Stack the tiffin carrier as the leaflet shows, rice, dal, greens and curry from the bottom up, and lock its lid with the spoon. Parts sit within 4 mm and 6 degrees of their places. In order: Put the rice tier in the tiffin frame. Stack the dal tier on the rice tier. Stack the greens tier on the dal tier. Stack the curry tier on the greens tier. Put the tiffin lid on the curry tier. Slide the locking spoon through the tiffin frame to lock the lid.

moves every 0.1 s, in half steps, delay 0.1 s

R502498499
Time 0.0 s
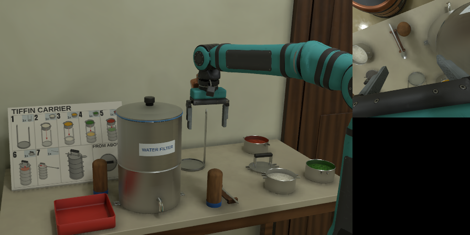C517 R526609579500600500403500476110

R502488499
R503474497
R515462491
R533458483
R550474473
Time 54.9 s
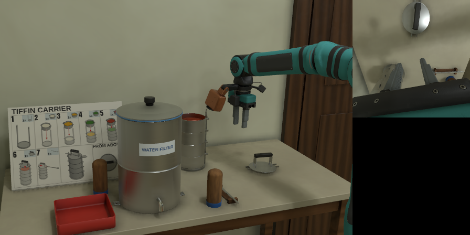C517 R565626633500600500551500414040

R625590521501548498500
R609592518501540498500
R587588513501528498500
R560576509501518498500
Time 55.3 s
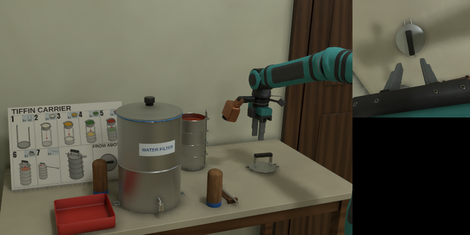C517 R583639636500600500529500404040

R536560504
R518538503
R508520500
hold
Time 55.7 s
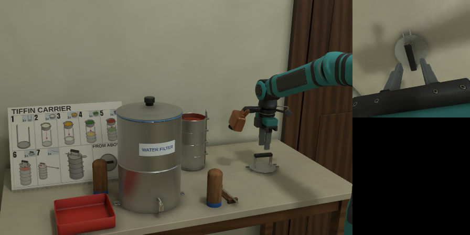C517 R589649637500600500524500403040

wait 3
R500498498
hold
hold
R499498498
hold
hold
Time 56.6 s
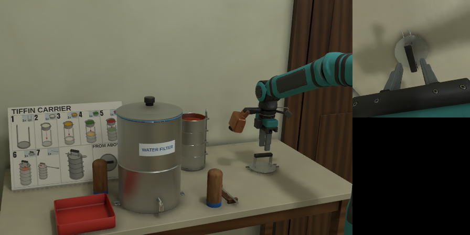C517 R589649637500600500524500403040

R500514498
R500532498
R499546498500500502500
R499550498
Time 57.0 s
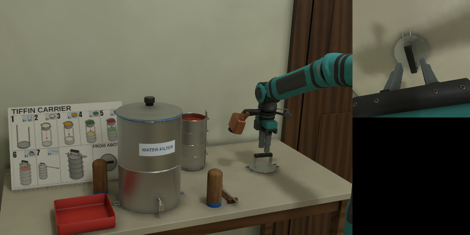C517 R589652637500600500524500403040

R500544498
R500536498
R500524498
R500512498
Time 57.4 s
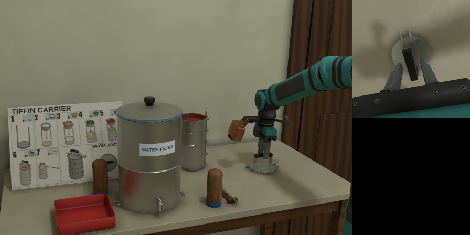C517 R589659637500600500524500403040

hold
R500500498500500500460
hold
hold
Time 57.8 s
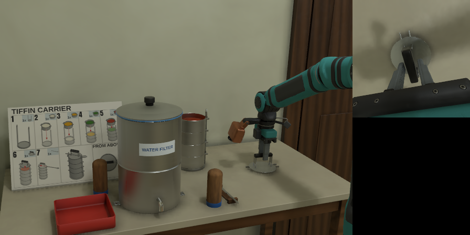C517 R589660637500600500524500403019

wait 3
R500482498
R498462500
R488430499
R473404500
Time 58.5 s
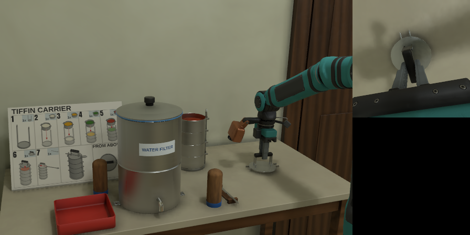C517 R589659637500600500524500403017

R454382501
R442368502
R432362502
R427360503
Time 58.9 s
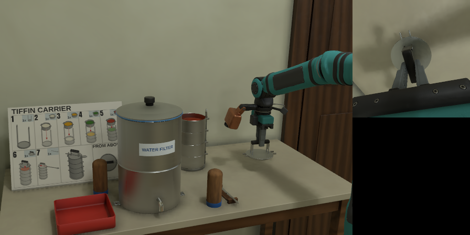C517 R583644637500600500524500403017

R425360502
R423362502500498500500
R421362503
R419364503
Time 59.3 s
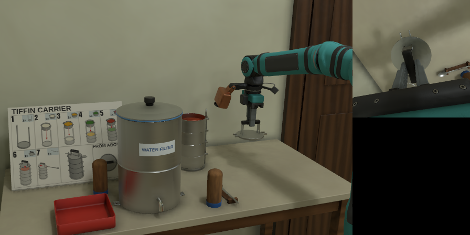C517 R572623638500600500524500403017

R417366504
R412372505
R400382506
R387396506
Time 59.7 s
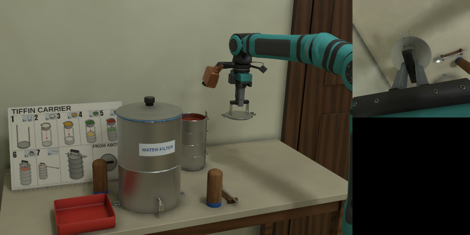C517 R560603639500600500525500403017

R372418509
R361440510
R355468509
R353492508
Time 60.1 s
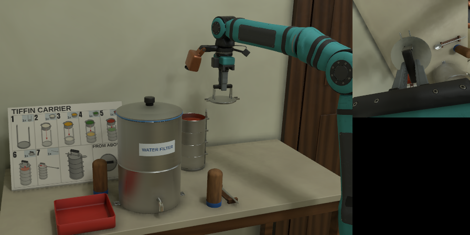C517 R542590640500600500524500403017

R369516506
R391534505
R427542502
R458540502
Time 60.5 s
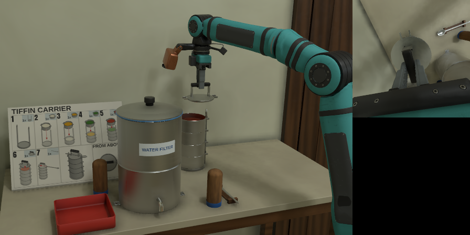C517 R522590641501600500524500403017

R480528499
hold
hold
hold
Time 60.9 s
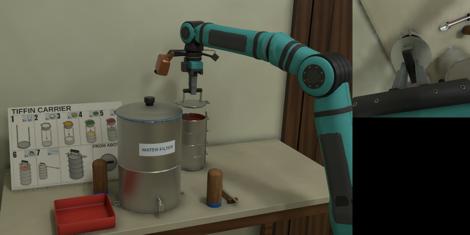C517 R516596642500600500525500403017

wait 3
R504496499
R506496500
hold
hold
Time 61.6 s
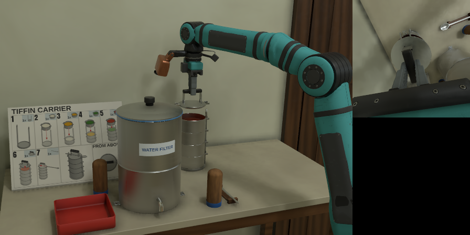C517 R516596642500600500525500403017

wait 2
R500510498
R500524498500502502500
R500542498
R502552499
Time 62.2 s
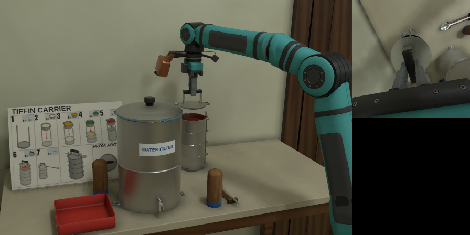C517 R516597642500600500524500403017

R502550499
R502544499
R502534499
R502524499
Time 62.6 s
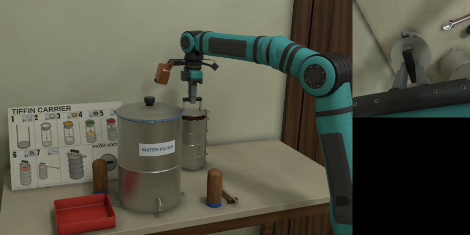C517 R516605642499600500524500403017

R502514499
hold
hold
hold
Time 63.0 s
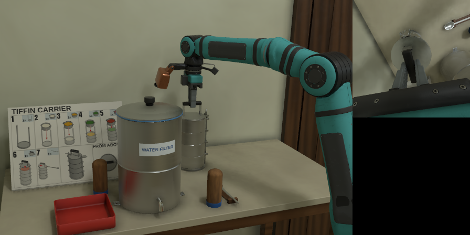C517 R516609642499600500524500403017

hold
R502498499502500500522
hold
hold
R502496499500500500500
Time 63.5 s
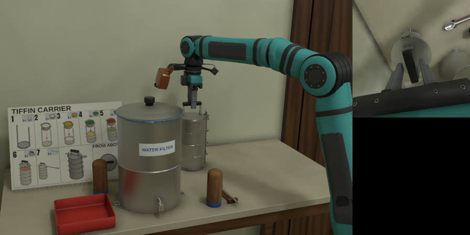C517 R516609642500600500524500403039

hold
hold
R502498499
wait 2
E508498
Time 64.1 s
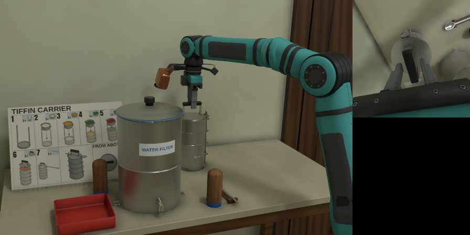C517 R516609642500600500524500403039

E529492
E562482
E597472
E626464
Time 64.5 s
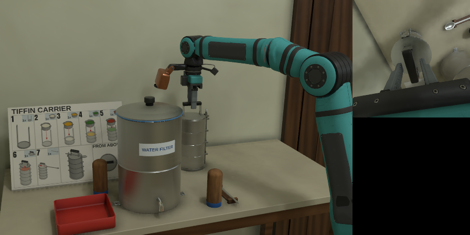C517 R516609642500600500524500403039

E641459
E642459
E626464
E597472
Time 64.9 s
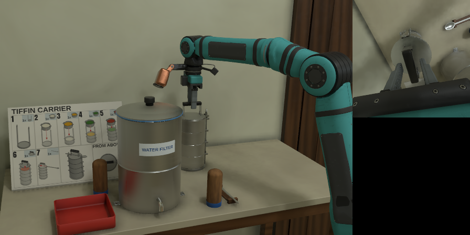C517 R516609642500600500524500403039

E559483
hold
hold
hold
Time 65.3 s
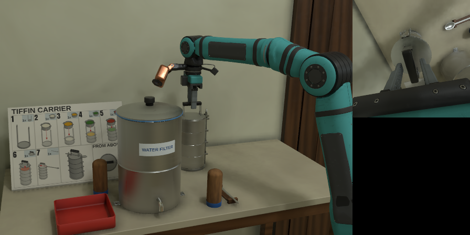C517 R516609642500600500524500403039

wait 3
R503480497
R503464495
R510442484500494500500
R516430467500486502500
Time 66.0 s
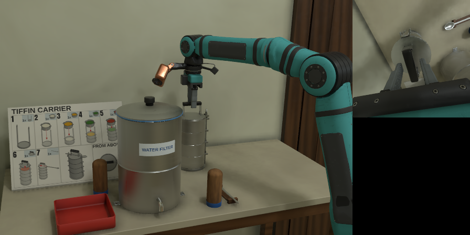C517 R516608642500600500524500403039

R529440441500470502500
R539462415499454504500
R549498398498436506500
R550530391496422505509
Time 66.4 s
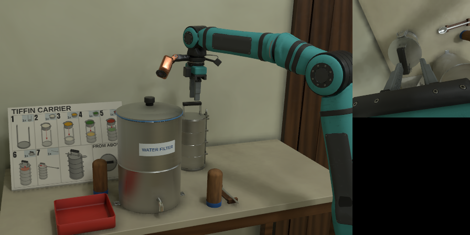C517 R519599635499600500535500406039

R551560391495412506500
R546580397494408506500
R544592402493406505500
R542600408493406504500
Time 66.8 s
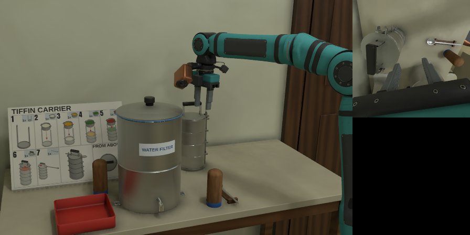C517 R526606620496600497570501429048

R540606415492406503500
R537612421492406502500
R535618429492406501500
R532622435492406500500
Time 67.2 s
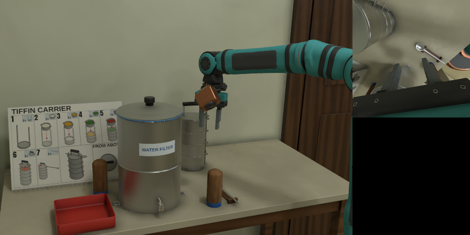C517 R532621607497600492595501470048

R528626445492410499500
R523628455492418498500
R517622466494434499500
R513612477496452499500
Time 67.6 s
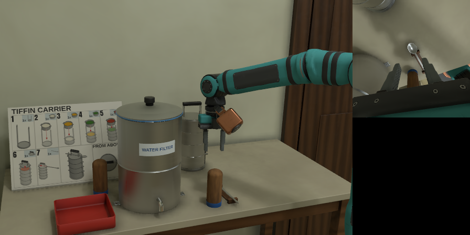C517 R536640598502599488599500517048

R510590485
R506566492498486499500
R505540496
hold
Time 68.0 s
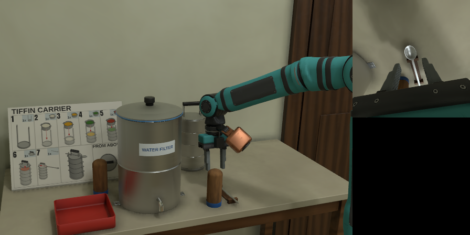C517 R537656595505599487593500537048

hold
hold
hold
R501514498
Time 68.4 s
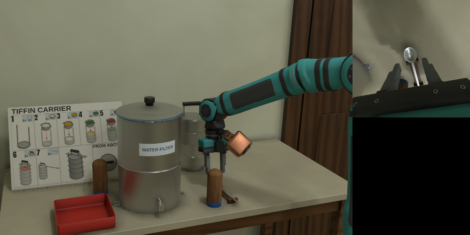C517 R537658595505599487593500538048

R502528501
R502542501
R502546501
R501542498502500501500
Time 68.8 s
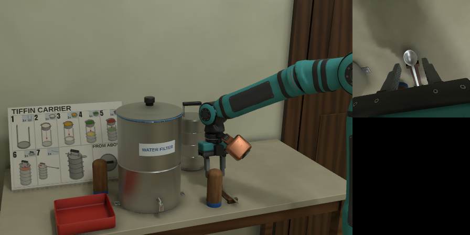C517 R537663595505599486593500538048

R501534498
R502522497
hold
hold
